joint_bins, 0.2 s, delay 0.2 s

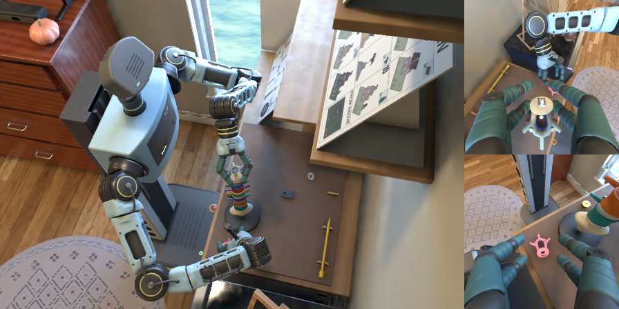R joints 46 53 -54 95 98 -105 -21, 370 -225 897, -51 30 -81, 50 87 0, 49, tips 19 -33 131, 19 32 131, -19 32 131, -19 -33 131. L joints 61 17 -53 127 60 -88 114, 374 -91 1111, 28 -64 -72, -92 -40 0, 25, tips 19 21 131, 19 -21 131, -19 -23 132, -19 23 132. Torso joints 713. Base. Camera 589 -631 2257, -19 47 -87, 97 24 -8

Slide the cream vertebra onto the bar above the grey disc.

128 128 128 128 128 128 128 112 128 128 128 128 128 128 128 128 128 128 128 128 128 128 128 128 128 128 128 58 128 128 128 128 128 128 128 128 128 128 128 128 128 128 128 128
